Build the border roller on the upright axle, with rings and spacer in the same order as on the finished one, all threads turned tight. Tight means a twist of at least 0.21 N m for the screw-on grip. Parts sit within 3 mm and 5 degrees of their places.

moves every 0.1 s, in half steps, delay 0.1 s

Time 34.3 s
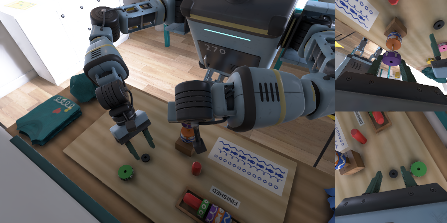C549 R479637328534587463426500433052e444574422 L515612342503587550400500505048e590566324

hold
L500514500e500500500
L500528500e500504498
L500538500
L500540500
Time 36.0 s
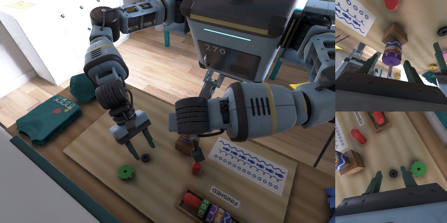C549 R479637328534587463426500433052e444574422 L515622342503587550400500505072e589571324

R498526498 L499470476
R498538500 L496470450
R498540500 L495478426498498500484
R500534498 L497494414488484500500
R500524498500500500460 L501508416478468499500e512482496
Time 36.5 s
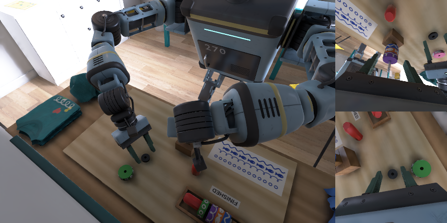C549 R478645328534587463426500433052e444579421 L514615329501587549400500503057e587569325

R500512502500500500460 L505518420470456495500
R500504502500500500460 L505522422466450493500
R500500500500500500465 L507522424466450491500
L509522426468450489500
R500500500 L511522430469452485500
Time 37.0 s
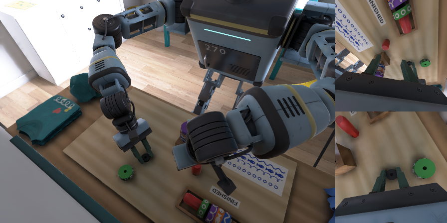C549 R478647328534587463426500433029e444580421 L516620308492598520408500461056e592564324

L512518436473456485500e480484509
L508514452481466487500
L505508470488478490500
L503506486494488494500
hold
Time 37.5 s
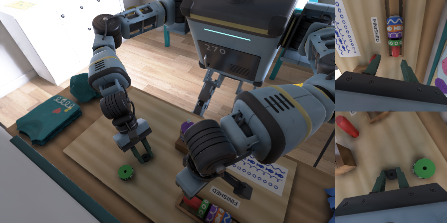C549 R478647328534587463426500433029e444580421 L518624294500600501425500433056e587562326

hold
L500500500
R500496500
R500480500
R500458500
R508432504e496456510
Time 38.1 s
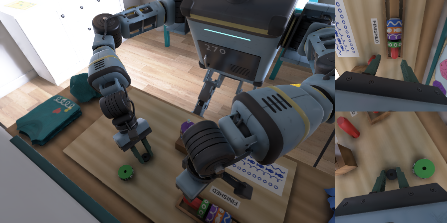C549 R478646328534587463426500433029e444579421 L518624294500600500426500433056e587562326

R518414511e496442512
R537408521
R551414530
R563424536
R570432539
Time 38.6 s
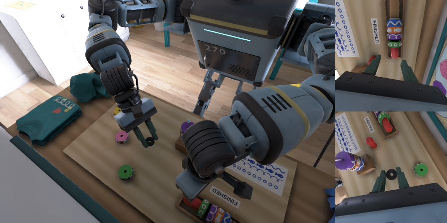C549 R488622333533587463426500433029e443562426 L518624294500600500426500433056e587563326

R570438539 L500500500
R565442538e512448510
R551456528500500500500
R533472519
R514488509
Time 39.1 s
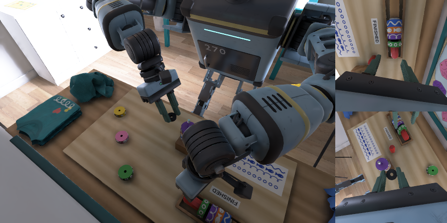C549 R504607342533587463426500433029e446551428 L518624294500600500426500433056e587563326

R504496502
hold
R500500500
hold
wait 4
R518500493
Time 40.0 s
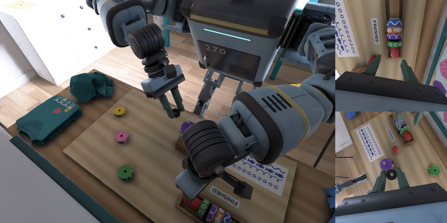C549 R505606343534587463426500433029e446550428 L518624294500600500426500433056e587563326

R535500485
R543502480
R541504482
R528508489
R514512495
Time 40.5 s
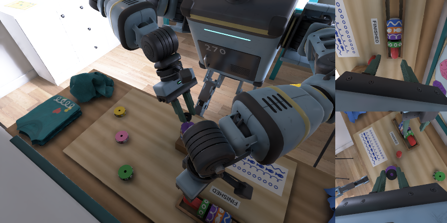C549 R515607339533587463426500433029e451550422 L518624294500600500426500433056e587563326

R504514500
R500516500
R500514500
R500512500
R500510500
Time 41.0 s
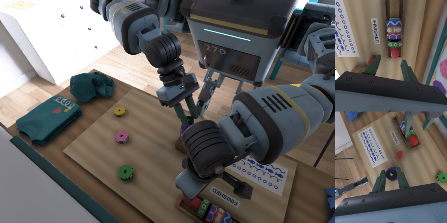C549 R515610339534587463426500433029e452551421 L518624294500600500426500433056e587563326

R500508500
hold
R500502500
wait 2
R500514500
R500526500
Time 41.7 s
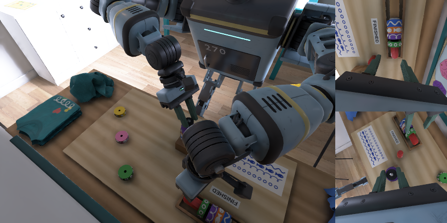C549 R515612339534587463426500433029e451552420 L518624294500600500426500433056e587563326

R500528500
R500520500e502502496
R500512500
hold
hold
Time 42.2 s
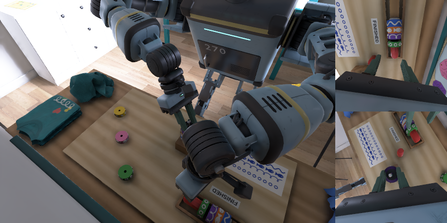C549 R515618339533587463426500433029e451553419 L518624294500600500426500433056e587562326

hold
R500500500500500500519
hold
hold
R500498500
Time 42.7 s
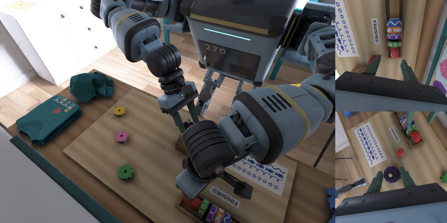C549 R515618339533587463426500433048e451553419 L518624294500600500426500433056e587562326

hold
hold
R500500500
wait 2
R492484508
R483470519
R463468537
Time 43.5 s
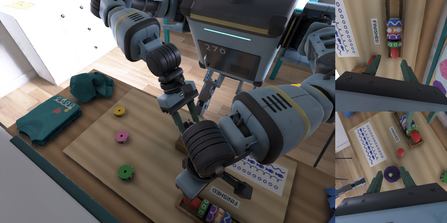C549 R514615340533587463426500433048e450552422 L518624294500600500426500433056e587562326

R442482546500500500528
R425506519
R419530479
R422544451e492542490
R428546441e501542476
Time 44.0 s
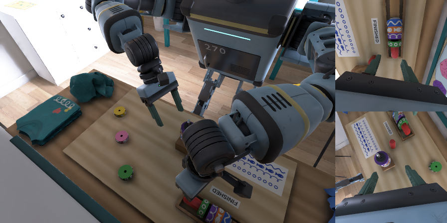C549 R496616343534586463426500433076e442558430 L518624294500600500426500433056e587563326

R430544439e507544468
R428544437
R428546437
R430544437
R432544441
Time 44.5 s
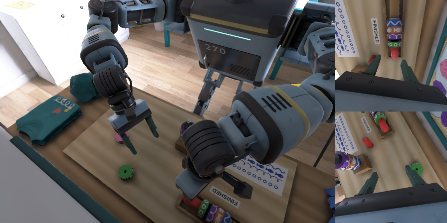C549 R477628326534587463426500433076e446572420 L518624294500600500426500433056e587562326

R438540444500502500500
R452530458
R469518471
R485508485
hold
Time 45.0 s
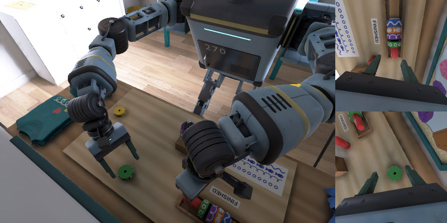C549 R464636315534586463426501433076e452580412 L518624294500600500426500433056e587562326

hold
hold
hold
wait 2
R498512500
R498526500
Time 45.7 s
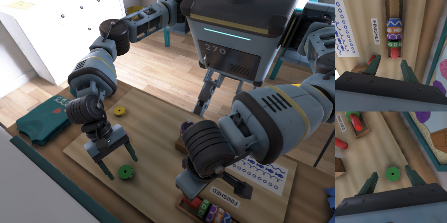C549 R463637314533586463425500433076e453581411 L518624294500600500426500433056e587562326

R500538500
R500538498
R500534500
R502524500
R500512500
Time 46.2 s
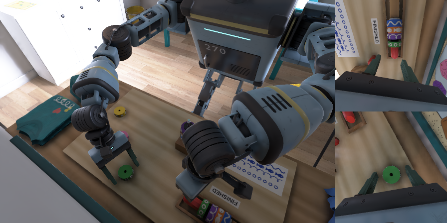C549 R463646314533586463425500433076e454586410 L518624294500600500426500433056e587562326

R500504500
hold
R500500500500500500460
R500500500500500500460
R500500500500500500460
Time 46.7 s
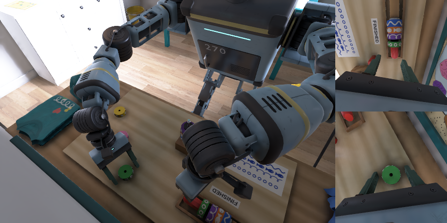C549 R463647314533587463425500433065e454586410 L518624294500600500426500433056e587562326

R500500500500500500460
R500500500500500500490
R500500500500500500490
R500500500500500500490
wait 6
R500478500500498500500
R502454502
R510428508500494500500
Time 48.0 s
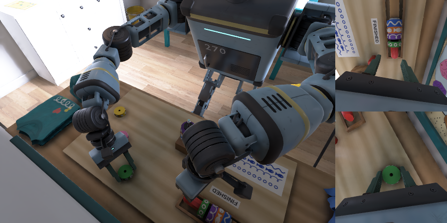C549 R463644314534586463426500433049e454584411 L518624294500600500426500433056e587562326

R525414517500488500500
R545414530500486500500e479438523
R566426542502486500500e477440533
R578438549502488500500
R582448553500488498500
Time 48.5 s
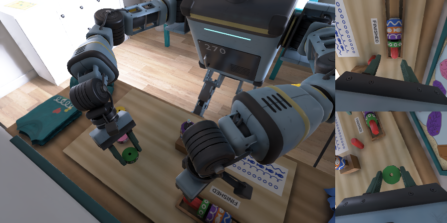C549 R473624320537587466433499426049e449572416 L518624294500600500426500433056e587562326

R584448553500486498500
R584450553500486500500
R582452551500488500500
R576458547500490498500e502462512
R557468538502492498500
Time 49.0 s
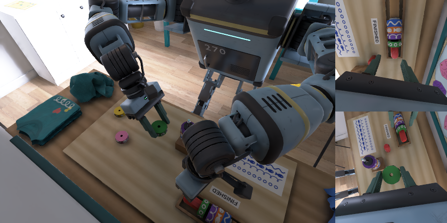C549 R498609336541587471442499418049e446559424 L518624294500600500426500433056e587563326

R539478525502494500500
R520488511500496500500
hold
hold
hold
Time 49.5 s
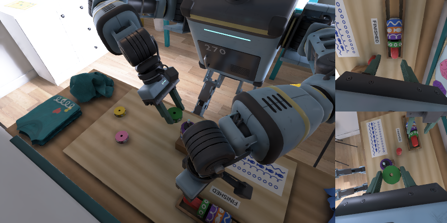C549 R505605340542587473446500416049e447556424 L518624294500600500426500433056e587563326

hold
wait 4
R520500499
R538500497
R548502494
R546504496
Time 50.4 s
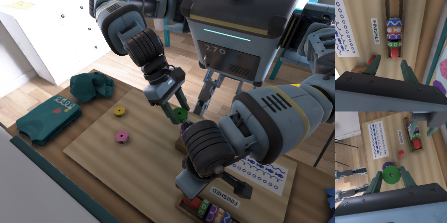C549 R510606340542587473446500416049e448556422 L518624294500600500426500433056e587563326

R530508497
R512512498
R504516500
R502516502
R500514500
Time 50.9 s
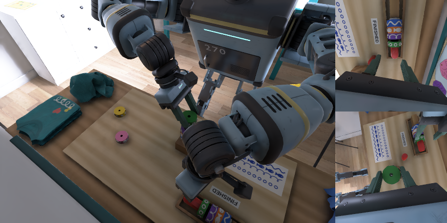C549 R516609339542587473446500416049e451556419 L518624294500600500426500433056e587563326

R500510500
R500510500
R500508500
R500504500
hold
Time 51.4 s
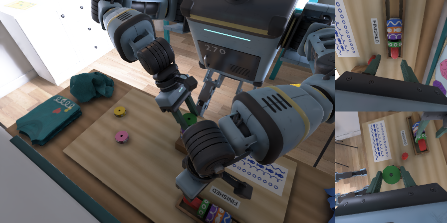C549 R516611339542587473446500416049e450557418 L518624294500600500426500433056e587563326

hold
R500510500
R500518500
R500518500
R500514500
hold
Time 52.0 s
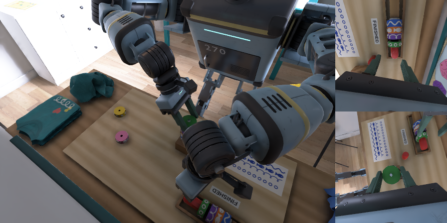C549 R516615339542587473446500416049e450559418 L518624294500600500426500433056e587563326

hold
hold
R500500500500500500523
hold
hold
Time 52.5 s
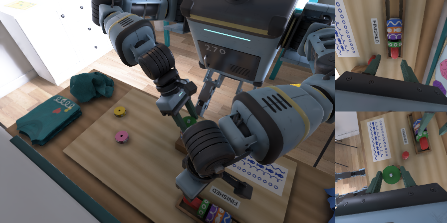C549 R516615339542587473446500416063e450559418 L518624294500600500426500433056e587563326

hold
hold
hold
R492486504 L503504514
R482472511 L503508532
R463468523e477482537 L506512552
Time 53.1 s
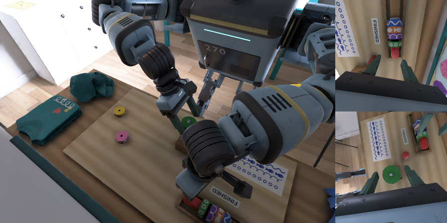C549 R515613340542587473446500416072e449558420 L518625296500600500426501433056e589562326

R441474536 L506516566
R423480535 L509518570
R413488527 L509518568
R409490515 L506512550e512484502
R408492505 L503508534e504490502
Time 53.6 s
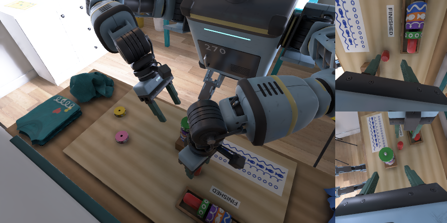C549 R496607348542586472446500416072e440559434 L520630313500600500426500433056e594559325

R412494501 L501504518
R422494501 L502502504500500500500
R440494500
R462496499 L500500500
R482500501
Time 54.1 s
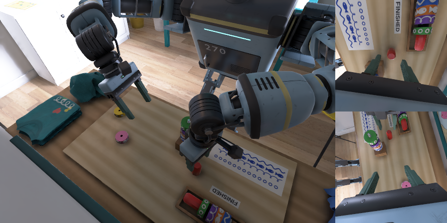C549 R477606348542586472446500416072e437562439 L521630316500600500426500433056e595558324

R494500500
hold
hold
hold
L500502500500490500500
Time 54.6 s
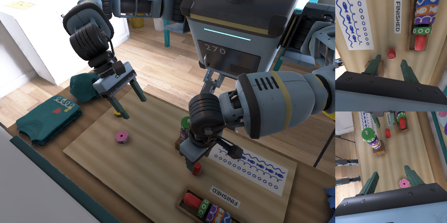C549 R474605348542587473446500416072e436562439 L521630316500600500426500433056e595558325

L500506500500480500500
L498512500500468500500
L498518500500458500500
L498526498500460500500
L500534500500470500500e492508500
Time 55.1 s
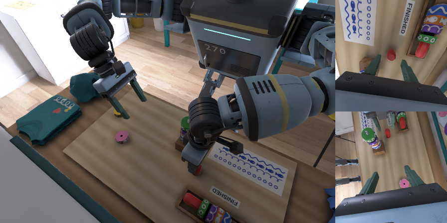C549 R474605348542587472446500416072e436562439 L520633316500600500447500415056e594559324

Re502494500 L500544502500484500500e488510500
L500548502e488520498
L500540500
L500528498500500500460
L500514500500500500460
